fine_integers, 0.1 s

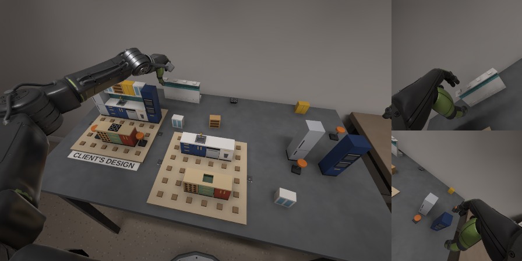R 461 -389 299, 1 1 -100, 100 0 1, 74, tips 15 2 124, 24 91 126, 7 91 125, -10 40 66, -21 39 59. L 737 287 196, 39 -1 -92, -92 3 -39, 59, tips 15 -10 124, 23 -84 126, 6 -84 125, -10 -41 65, -21 -39 60. Base. Head 12 47. Camera 101 16 578, 66 14 -73, 21 -98 0
46140,-38883,29934,22215,22189,187,7428,1509,190,12438,2383,9105,12558,652,9131,12546,-972,3982,6573,-2114,3901,5941,73694,28749,19637,-19735,20260,-4084,5876,1496,-988,12449,2349,-8351,12554,633,-8377,12545,-1015,-4053,6547,-2108,-3871,5982,0,0,0,2105,8212

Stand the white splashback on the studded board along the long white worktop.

46126,-38901,29908,22216,22192,176,7436,1524,237,12432,2381,9124,12556,648,9150,12548,-975,3987,6589,-2091,3909,5901,75644,29931,18483,-19671,20155,-4202,5898,1502,-995,12450,2348,-8401,12555,627,-8422,12548,-1020,-4057,6538,-2067,-3871,5974,-13,-3,2,2101,8211
